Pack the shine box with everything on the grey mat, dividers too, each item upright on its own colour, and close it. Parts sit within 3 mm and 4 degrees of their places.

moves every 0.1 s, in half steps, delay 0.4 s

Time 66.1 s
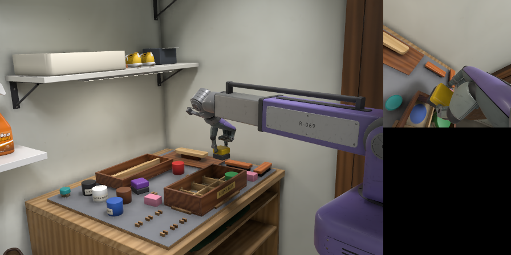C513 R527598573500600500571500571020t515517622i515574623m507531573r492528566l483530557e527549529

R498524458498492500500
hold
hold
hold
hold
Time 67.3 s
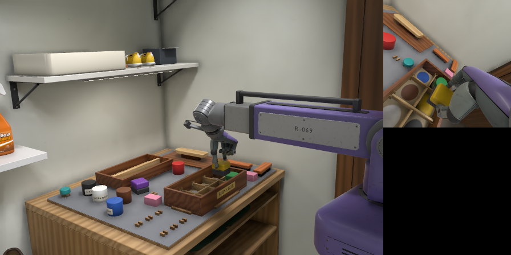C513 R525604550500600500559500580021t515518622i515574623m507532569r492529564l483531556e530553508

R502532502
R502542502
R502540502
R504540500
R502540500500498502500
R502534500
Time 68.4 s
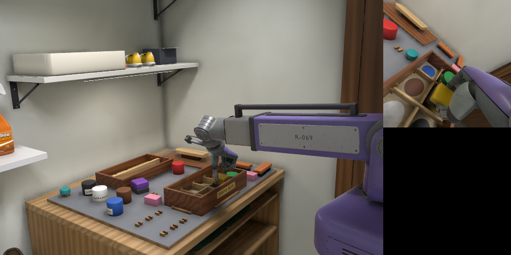C513 R525618550499600500559501581021t515518622i515574623m507532569r492529564l483531556e530566508

hold
hold
Rt500506499i500494499
Rt500499500i500499500r500500501
Ri500501500r500500501
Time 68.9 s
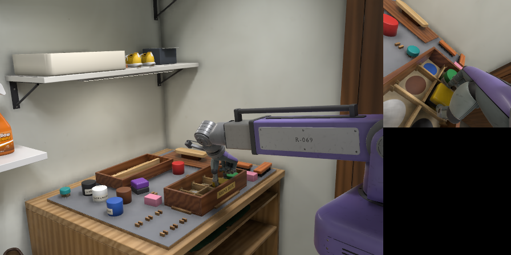C513 R525621550499600500559501581022t515516622i515575623m507532569r492529565l483531556e530567508

Rr500500499
Rt500499500i500501500r500500499
Ri500501500m500500501r499500500
Rt500496500i500505500m500500502r500500501l500500501
Rt500493500i500509500m500501508r500501507l500500506
Rt500494500i500507500m500501511r500501507l500500507
Rt500498500i500503500m500502511r499501504l500500510
R502500498t500502500m499503509r499501503l499500505
Rt500503500i500499500m499503506r499501503
R500498498m500501503r500501503l500501502
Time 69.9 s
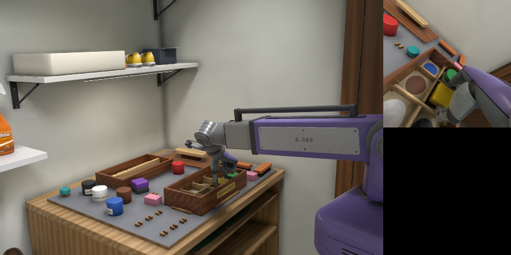C513 R525621550499600500559501581033t515510622i515583623m507533574r492529569l483531559e530567508

Rm500501502r500501503l500501502
Rr500501503l500501502
Rl500501504
Rr500500502
R502496500
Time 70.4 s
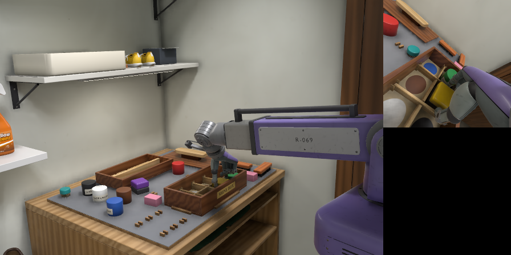C513 R525621550499600500559501581034t515511622i515584623m506536586r491531575l482531566e530567508

R502482500
R498462498
R478444491500494500500
R451436480500488500500
R423444471500484500500
R407462466500482500500
R398476462500482500500
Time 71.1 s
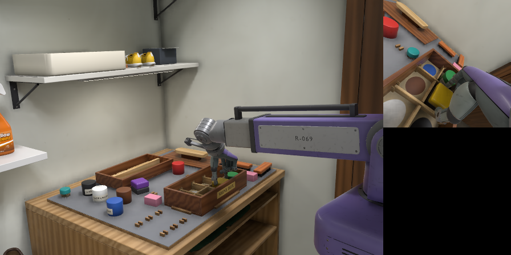C513 R524616550499600500558501581033t515512622i515584623m506536586r491531579l482532570e529562507

R398484462500480500500
R396490462500478502500
R394494462500478502500
R394498460500478502500
R394500460500478500500
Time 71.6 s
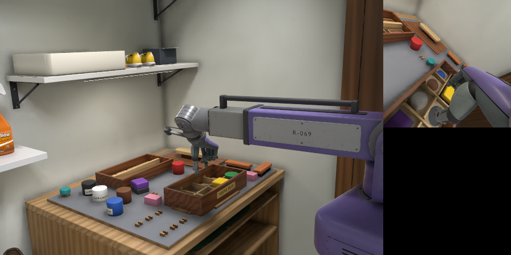C513 R502605542500600500546500589033t515512622i515584623m506536586r491531579l482532570e511555500

R396502462500478500500
R398504464498480502500
R400506462498480502500
R398508462500480502500
R396508462500480502500
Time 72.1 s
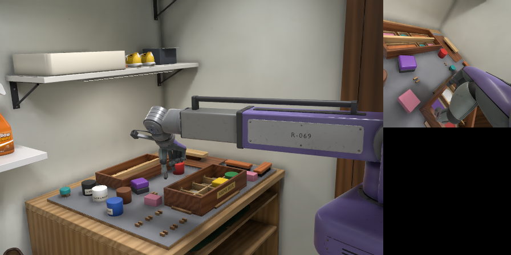C513 R474605532501600500528499596033t515512622i515584623m506536586r491531579l482532570e490554492

R400508464500482502500
R412508466500486502500
R431508473500490502500
R461504486
hold
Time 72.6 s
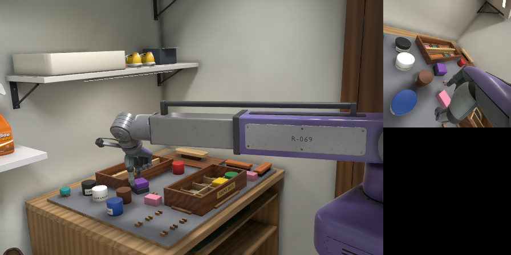C513 R447607522500600500511500599033t515512622i515584623m506536586r491531579l482532570e470556484

hold
hold
hold
hold
hold
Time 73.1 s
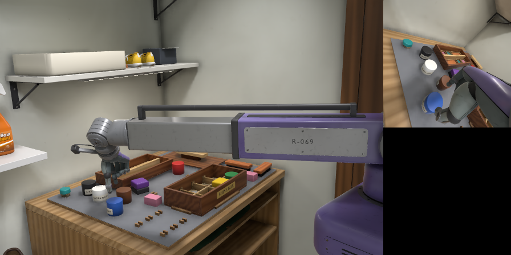C513 R435609518500600500505500600033t515512622i515584623m506536586r491531579l482532570e462558482

R504496500
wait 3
R502508498500498500500t500497500i500503500
R502518498t500495500i500504500
R502524500
R504528500
R504534500
R502540500
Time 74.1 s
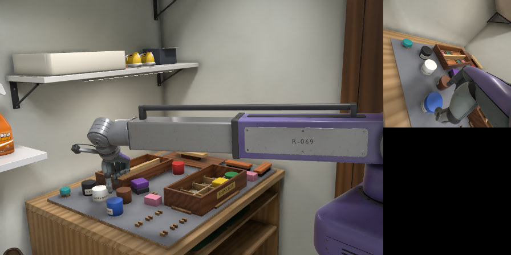C513 R435610517500600500504500600035t515510622i515585623m506536586r491531579l482532570e462559481

R502536500
R502528500
hold
R502504500
hold
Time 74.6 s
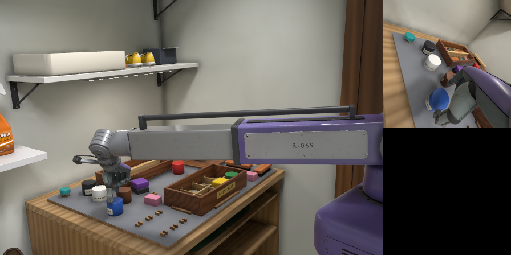C513 R435619517500600500504500600040t515507622i515588622m506536586r491531579l482532570e462567482

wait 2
Rt500503500i500497500
Rt500507500i500493500
Rt500510500i500491500
Rt500509500i500492500
Ri500493500
Rt500494500i500497500
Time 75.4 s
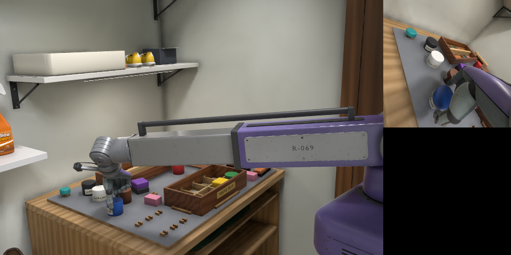C513 R435622517500600500504500600038t515508622i515586623m506536586r491531579l482532570e462569482

Rt500498499i500493500m500499499r500499498l501500499
Rt501504499i501488500m500498496r500499496l501499496
Rt501509499i501487499m500498496l502499496
Rm500498496r500499496l502499496
R504488500t500513498i501485498m500498496r500499496l502500496
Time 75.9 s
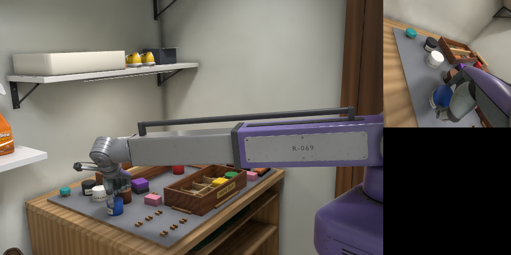C513 R435622518500600500504500600029t515513622i515578623m506536586r491531579l482532570e462569482

R504472500m500499496r500499496l501499496
R514450507m500499496r500499496l501499496
R533432521500498500500m500499496r500499496l500499496
R556428536500496500500m500499496r500499496
R576440549500494500500m500499496r500499496l500500498
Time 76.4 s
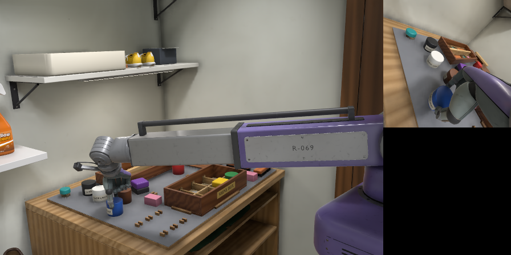C513 R435621517500600500504500600025t516513622i515574623m506533581r492530573l484531564e462567481

R586454556500494500500m500499496r500499496l500501498
R593464560500494500500
R593470562500494500500m500500497r500500496
R595476562500494500500
R593480562500494500500
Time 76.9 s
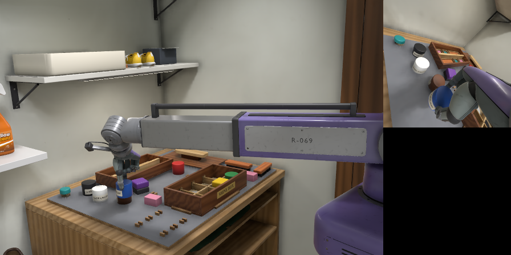C513 R447606525500600500501500600025t515514622i515574623m507532575r492528568l484530559e477555489

R595484560500494500500m500501498r500501498
R595486562502494500500
R595488562502494500500
R597490564500494500500
R597494562500494500500
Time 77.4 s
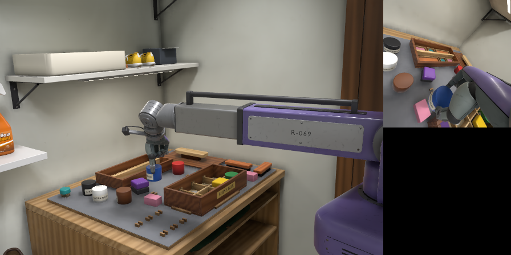C513 R471600541500600499495501600024t515514622i515574623m507532571r492528565l483531557e500550502

R597496564
R595498562500496498500
R595502562500494498500
R595506562502494500500
R584512555502496500500t499512498r500500498
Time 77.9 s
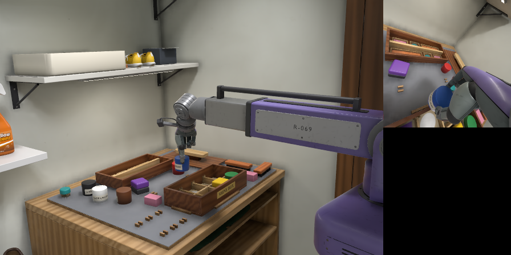C513 R495599557499600499490500599025t515514622i515574623m507533570r492529565l483531557e523549515

R568518543
R543516528500498500500
R520508511
hold
hold
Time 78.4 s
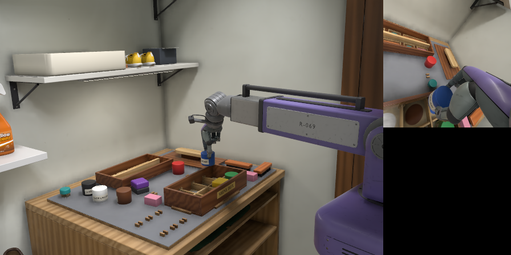C513 R517601573500600500485500599025t515514622i515574623m507533570r492529565l483531557e542552527

hold
hold
hold
hold
R500498498
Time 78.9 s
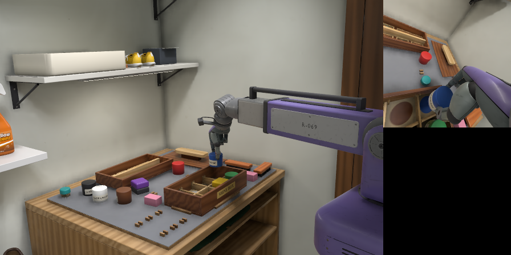C513 R521603575500600500485500599025t514514622i515574623m507533570r492529564l483531557e544553528

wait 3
R500516500500500502500
R500534502
R502544500500500502500
R502542500
R502538498
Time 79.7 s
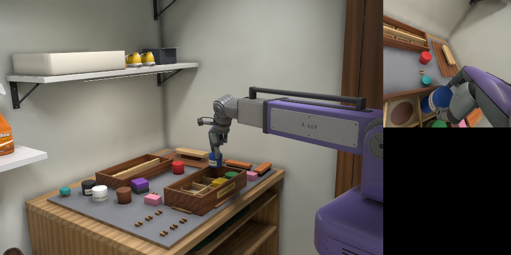C513 R521604575499600500485500599025t514514622i515574623m507533570r492529564l483531557e544554528

R502530500
R502524500
R502520502
R502518502
R502516502
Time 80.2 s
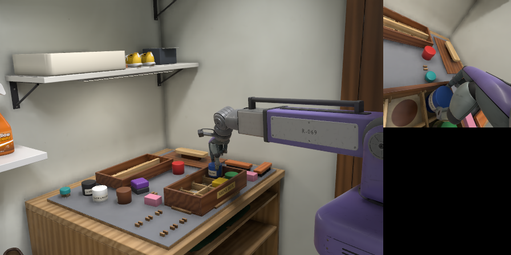C513 R520615575499600500485500599025t514514622i515574623m507533570r492529564l483531557e544563528

R500508500
hold
hold
R502498500
hold
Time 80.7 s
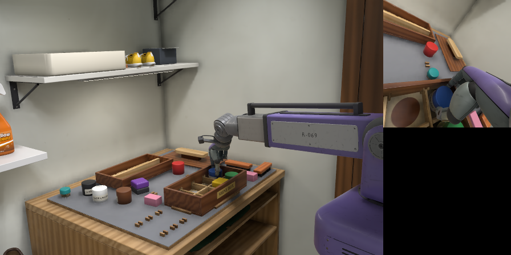C513 R520620576499600500485500599025t514514622i515574623m507533570r492529564l483531557e544567528

Rt501506499i501493499r500500499
Rt500499500i500499500r500500499l500500499
Ri500501500r499500500l500500499
Rr499500500l500500501
Rt500499500i500501500r500500501l500500501
Rt500499500r501500500
Rt500495500i500506500m500500501r501500500
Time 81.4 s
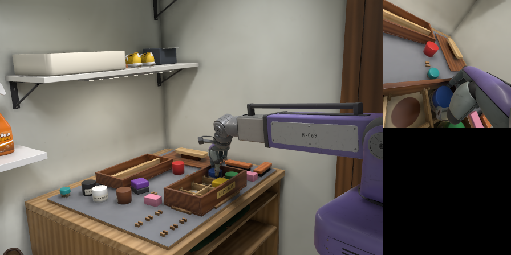C513 R520620576499600500485500599027t514512622i515576623m507533570r492529564l483531556e544567528

Ri500510500m500500503r500500504l500500506
Rt500498500i500511500m500502511r499502509l500500509
Rt501502499i501511499m500501507l500499508
R500498500t501503499i501509499m500503511r499501506l500501507
R502498498t500503500m500502507r499501503
R502498496t500502500i501507499m500502507r500501503l500502504
Rr500501502
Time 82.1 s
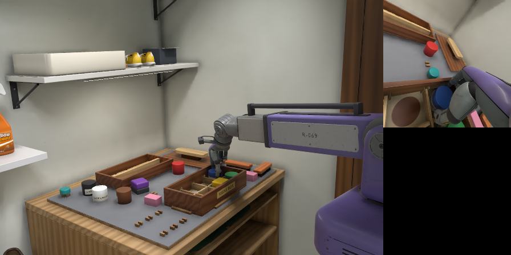C513 R520620575499600500485500599035t515508622i515582623m507533578r492530573l483531564e544567528

R500498500m500501503
Ri500503499r500500501l500500502
hold
R500496500
R500484500i500504500
R500468502
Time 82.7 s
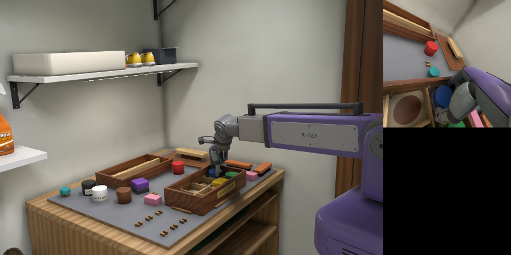C513 R521620575499600500485500599034t515512622i516585623m507536587r492531578l482532569e544567528

R494446506500498502500i500502500
R487434515500496504500
R463440536498494506500i500501500
R444460554498490508500i500498500
R433480567498488512500i500497500
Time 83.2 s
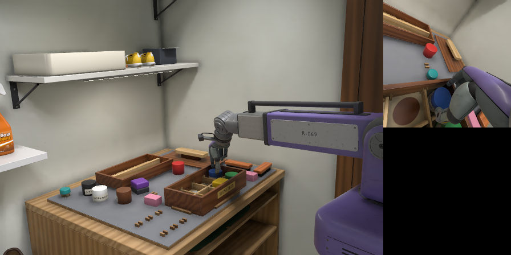C513 R520614575498600500484500599034t515512622i515585623m507536587r492531579l482532570e544562528

R431492569499488514500i500497500
R431500569497488514500
R429504569497488512500
R431508569498490512500
R433512567498490512500
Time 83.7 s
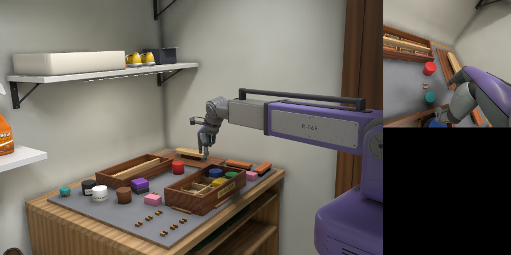C513 R506605588491600498476500597034t515511622i515584623m507536587r492531579l482532570e535555543

R442512558498492510500
R456510546498494508500
R477506523
R494500506
hold
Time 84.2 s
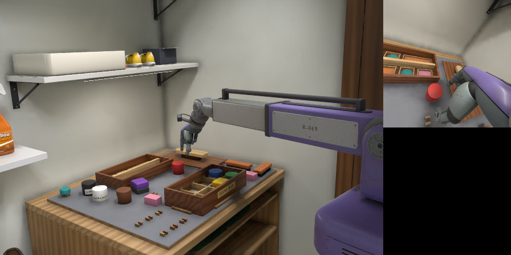C513 R488608605482598493467500594034t515511622i515584623m507536587r492531579l482532570e524558563

hold
hold
R502510498t500498500i500502500
R502520498t500496500i500504500
R502526500i500504500
R502526500t500497500
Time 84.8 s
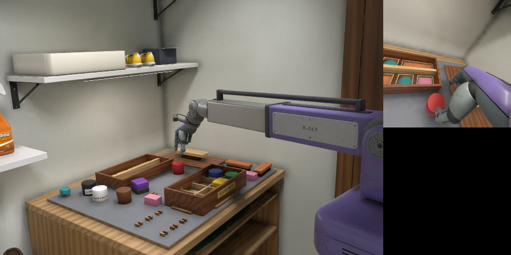C513 R485608609480598493466500594034t515511622i515584623m507536587r492531579l482532570e522559566

R502534498
R502542498
R502538500
R502528500
R502516498
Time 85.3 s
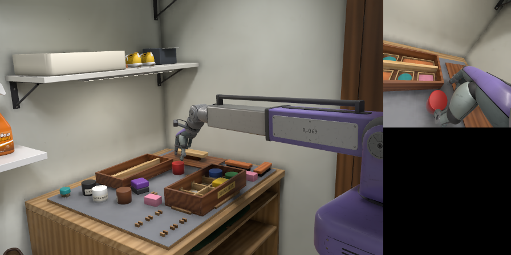C513 R485616608480598493466500594040t515507622i515588622m507536587r492531579l482532570e522565566

hold
hold
R502496500
hold
hold
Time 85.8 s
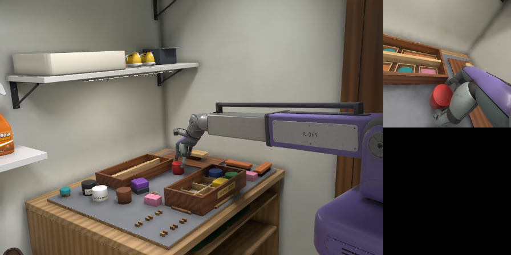C513 R485622608480598493466500594040t515507622i515588622m507536587r492531579l482532570e522571566

Rt500501500i500499500
Rt500505500i500495500
Rt500508500i500492500
Rt500510500i500490500
Ri500491500
Rt500503500i500493500
Rt500496500m500500499r500500499
Rt501501500i501491500m500499497r500499496l501500498
Rt501507499i501487499m500498496l502499496
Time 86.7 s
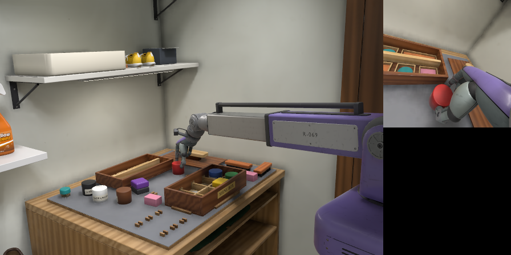C513 R485622608480598493466500594027t515515622i515579623m507536587r492531579l482532570e522571566

Rt501510499i501490500m500498496r500499496
R502496498t500513498i501488499m500498496r500499496l502499496
R502482500t500514498i501487499m500498496r500499496l501499496
R502464498500498500500t500515497i501485498m500499496r500499496l501499496
R505440484500490500500m500499496r500499496l501499496
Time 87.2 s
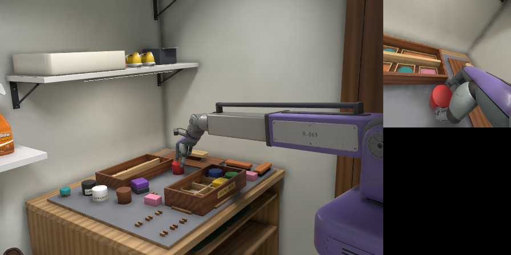C513 R485622608480598493466500594026t516513622i515575623m507535583r492531575l483531567e522571566

R509428466500482500500t501513498m500499496r500499496l501500497
R514434445500472500500m500499496r500499496
R517454427500466500500m500499496r500499496l500500498
R519468423500462500500m500499496r500499496l500500498
R519476421500460502500
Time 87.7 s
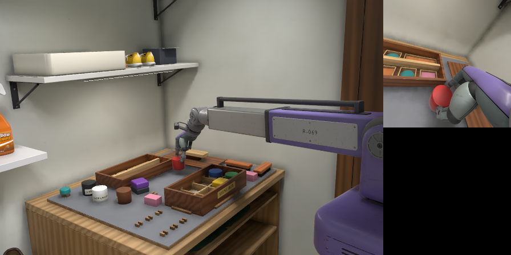C513 R485612605481598492460500592024t515514622i515575623m507533577r492529570l484530561e523562564

R519480425498462502500m500500497r500500497l500501499
R517482427498462500500
R517484429498462500500
R517486429498460500500m500501498r500501498
R517490431498462500500
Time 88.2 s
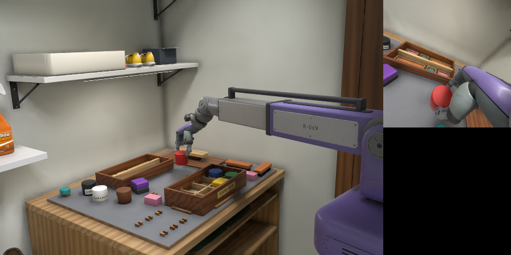C513 R489604586484598487433499575024t515514622i515574623m507531572r492528566l483530557e532555554

R517490431500462500500
R517492429500462500500
R517492429498462500500
R517492431498460500500
R517494431498460500500
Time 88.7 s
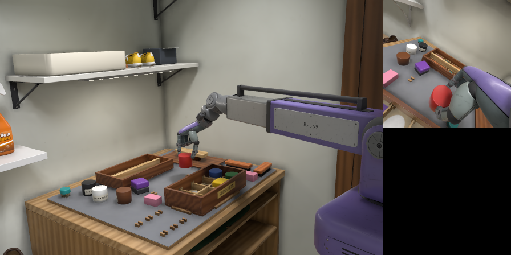C513 R493601568490598483413500548024t515514622i515574623m507532570r492529565l483531557e538553546

R517494427498462500500
R517496425498462500500
R517496423498462500500
R517498421498462500500
R519502415498460498500
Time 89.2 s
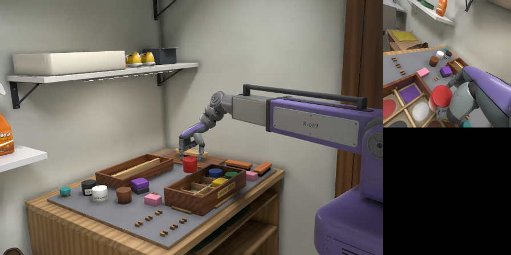C513 R497600550496598480401500517024t515514622i515574623m507532570r492529565l483531557e541552538

R521506415498462498500
R517512423498468500500
R514518441498476500500
R509514468500486500500
R505504488500494500500
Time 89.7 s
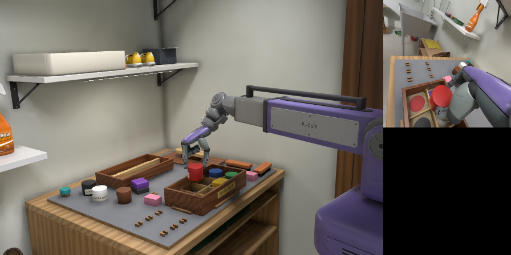C513 R501600530504598480401500483024t515514622i515574623m507532570r492529565l483531557e542552528

hold
hold
hold
R500508502494500498500
R500520502492500496500
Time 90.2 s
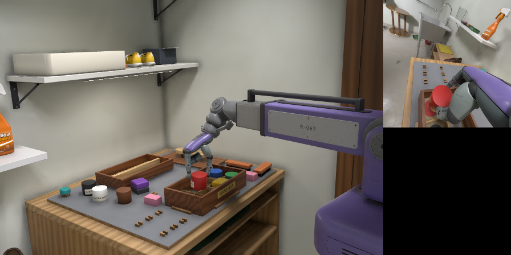C513 R503603522506598480404500472024t515514622i515574623m507532570r492529565l483531557e542554523

R500530502
R502536500498500500500
R502538500
R502536500
R502530500
R502524500
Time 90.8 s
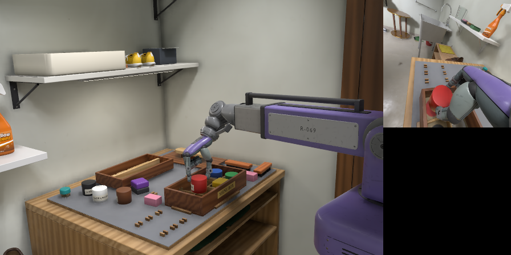C513 R503608522507597477404500472024t515514622i515574623m507532570r492529565l483531557e541560525

R502520498
R500518498
R498516498
R498514500
hold
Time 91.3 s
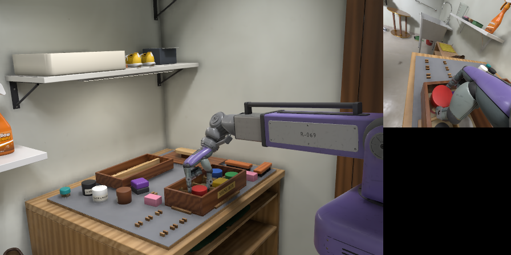C513 R503617522507597476404500472024t515514622i515574623m507532570r492529565l483531557e541567525

hold
hold
R502500500t501510499i501489499
Rt500503500i500496500
Rt500499500i500501500r500500499
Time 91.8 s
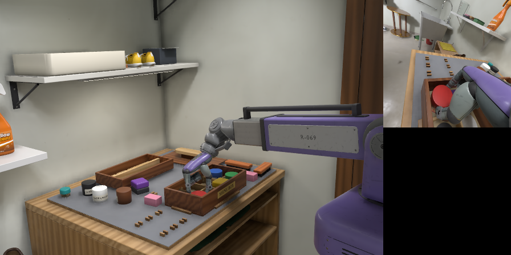C513 R502620522507597476404500472024t515514622i515574623m507532570r492529565l483531557e540569525

Rr500500499
Rt500499500i500501500r499500500
Rt500499500r499500500
Rt500497500i500503500r500500499
Rt500494500i500507500m500500504r500500503l500500503
Rt500496500m500501507r500500505l500500505
R506498500t500499500m499501512r499502509l500499507
R508498500t500502500m499503511r499502507l500501508
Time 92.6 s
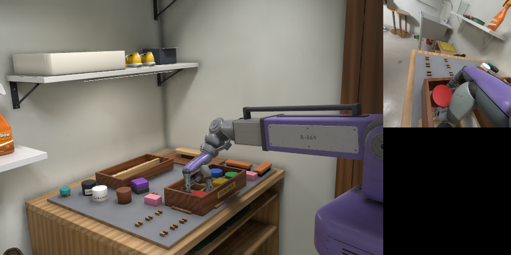C513 R502620522507597476404500472028t515511622i515577623m507532570r492529565l483531557e540569525

R506498500t500503500i500503500r499502506
Rt500503500i501502500m500503506
Rm500501503r500501503l500501502
Rm500501503l500501502
Rr500500501l500501502
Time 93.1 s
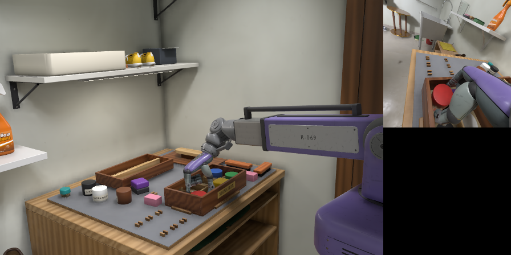C513 R503620522507597476404500472035t515509622i515583623m506535583r491531575l483531566e541569525

R502488498l500501503
R502470498
R490450500504498502500
R472432501512494503500
R446434502520490507500l500500501
R422456503526486511500
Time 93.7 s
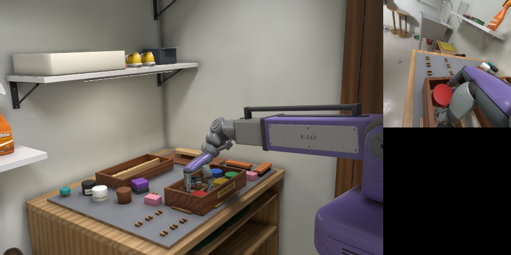C513 R503619522507597476404500472033t515511622i515583623m506536587r491531578l482532569e541567525

R406478506531482513500i499499500
R406492506533482515500
R408500506533482517500
R410504506533482517500
R408508506533482519500
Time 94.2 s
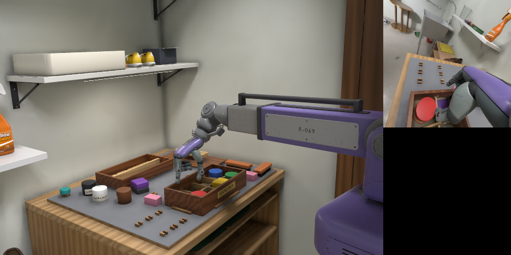C513 R490606523503600492407500464034t515511622i516584623m506536587r491531578l482532570e528555522

R404510508533482521500
R410512508529484519500
R420514507523486515500
R444512504514490511500
R474504503
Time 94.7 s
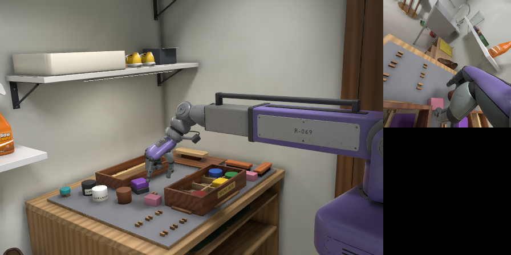C513 R466607526489597519414500449034t515511622i515584623m506536587r491531578l482532570e511557517

hold
hold
R504498500
hold
R502498500
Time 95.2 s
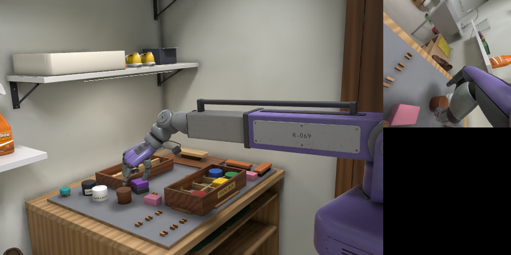C513 R450609528478592531419500442034t515511622i515584623m506536587r491531578l482532570e502560516

B503498500
B512490500
B525480500
R502502508500500500500 B535473500
R500502506 B540469500
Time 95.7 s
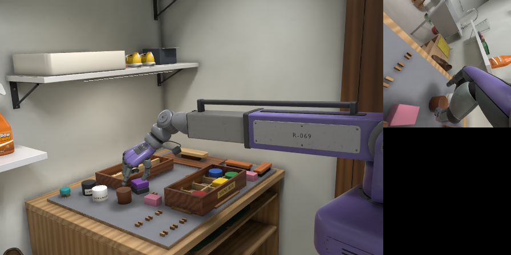C513 R450609528478592531419500442034t515511622i515584623m506536587r491531578l482532570e502560516

B539468500
B534472500
B524480500
B512491500
hold
